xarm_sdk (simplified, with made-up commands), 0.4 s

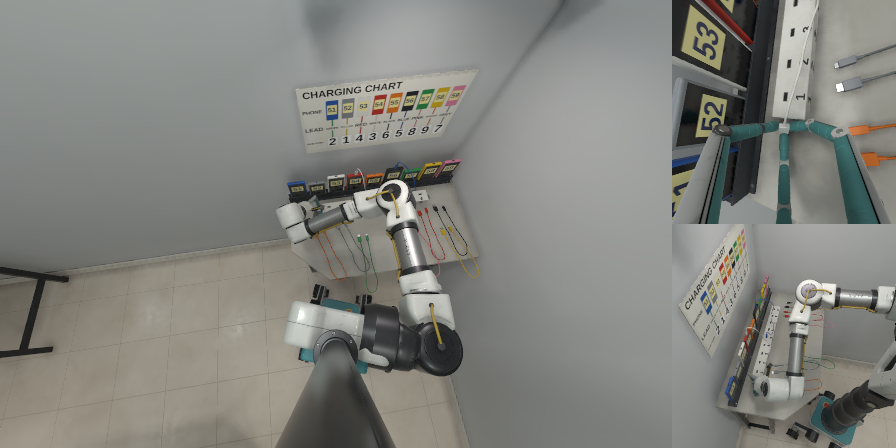R 489 188 32, 50 -17 -85, -85 9 -52, 12, tips 0 -14 199, 11 8 199, -9 5 198. Base. Camera 38 10 1081, 35 7 -93, 20 -98 0
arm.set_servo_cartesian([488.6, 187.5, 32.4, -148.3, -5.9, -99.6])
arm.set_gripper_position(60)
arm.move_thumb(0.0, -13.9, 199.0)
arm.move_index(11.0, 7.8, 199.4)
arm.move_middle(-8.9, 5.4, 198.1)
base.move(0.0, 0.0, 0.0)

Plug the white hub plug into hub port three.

arm.set_servo_cartesian([483.3, 180.4, 61.9, -151.7, -1.7, -103.6])
arm.set_gripper_position(2)
arm.move_thumb(0.0, -9.1, 197.0)
arm.move_index(6.7, -0.1, 196.3)
arm.move_middle(-9.9, 6.2, 198.1)
base.move(0.1, 0.1, 0.0)
